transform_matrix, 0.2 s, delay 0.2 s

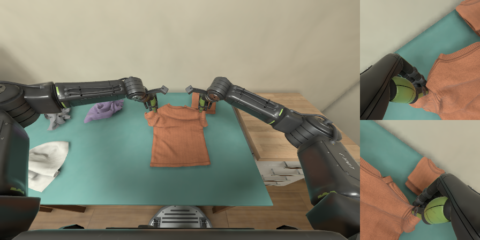R 572 -109 933, 0 8 -100, 100 -2 0, 0, tips 16 38 125, 20 52 126, 4 48 126, -12 47 121, -28 49 109. L 572 133 932, 0 -8 -100, -100 -1 0, 0, tips 16 -39 125, 21 -53 126, 5 -50 127, -12 -46 122, -28 -49 109. Base. Head 0 48. Camera 103 0 1367, 67 0 -74, 0 -100 0
right matrix: 0.018 1.000 0.001 0.572 0.997 -0.018 0.080 -0.109 0.080 0.000 -0.997 0.933; gripper: 0.000; thumb: 0.016 0.038 0.125; index: 0.020 0.052 0.126; middle: 0.004 0.048 0.126; ring: -0.012 0.047 0.121; little: -0.028 0.049 0.109
left matrix: 0.013 -1.000 0.002 0.572 -0.997 -0.014 -0.082 0.133 0.082 -0.001 -0.997 0.932; gripper: 0.000; thumb: 0.016 -0.039 0.125; index: 0.021 -0.053 0.126; middle: 0.005 -0.050 0.127; ring: -0.012 -0.046 0.122; little: -0.028 -0.049 0.109
base: 0.000 0.000 0.000
head: 0.002 0.836

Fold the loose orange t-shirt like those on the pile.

right matrix: -0.011 1.000 -0.025 0.538 0.996 0.013 0.086 -0.110 0.086 -0.024 -0.996 0.993; thumb: 0.017 0.059 0.117; index: 0.020 0.039 0.122; middle: 0.004 0.043 0.123; little: -0.028 0.050 0.109
left matrix: -0.014 -1.000 -0.024 0.540 -0.995 0.016 -0.100 0.132 0.100 0.023 -0.995 0.993; thumb: 0.017 -0.060 0.117; index: 0.020 -0.041 0.121; middle: 0.005 -0.042 0.123
head: 0.005 0.835
